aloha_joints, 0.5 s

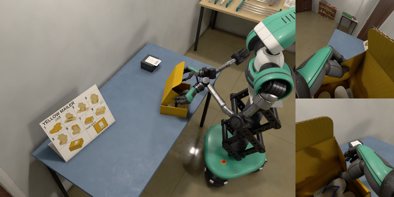R joints 14 29 -46 116 -39 -69 129, 516 -100 169, 76 36 -54, 55 -80 24, 41, tips 15 18 124, 21 74 125, 4 75 125, -13 76 122, -27 78 109. L joints 22 12 -47 102 -45 -95 145, 535 117 175, 87 -3 -49, -4 -100 -1, 0, tips 16 -39 124, 22 -51 126, 4 -51 123, -13 -50 121, -28 -49 109. Torso joints 316. Base. Camera 550 1300 1462, 10 -66 -74, -99 -15 0
[0.388, 0.207, -0.814, 1.788, -0.792, -1.663, 2.539, 0.00, 0.016, -0.039, 0.124, 0.022, -0.051, 0.126, 0.004, -0.051, 0.123, -0.013, -0.050, 0.121, -0.028, -0.049, 0.109, 0.250, 0.511, -0.809, 2.029, -0.677, -1.213, 2.247, 0.43, 0.015, 0.018, 0.124, 0.021, 0.074, 0.125, 0.004, 0.075, 0.125, -0.013, 0.076, 0.122, -0.027, 0.078, 0.109, 0.316, 0.000, 0.000, 0.000]

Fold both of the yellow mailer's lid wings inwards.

[0.326, 0.261, -0.898, 1.740, -0.944, -1.582, 2.801, 0.00, 0.019, -0.066, 0.111, 0.019, -0.033, 0.118, 0.005, -0.046, 0.121, -0.012, -0.047, 0.119, -0.028, -0.049, 0.109, 0.170, 0.520, -0.868, 1.919, -1.021, -1.108, 2.544, 0.42, 0.015, 0.018, 0.124, 0.021, 0.073, 0.124, 0.004, 0.075, 0.125, -0.013, 0.076, 0.122, -0.027, 0.078, 0.109, 0.316, 0.000, 0.000, 0.000]
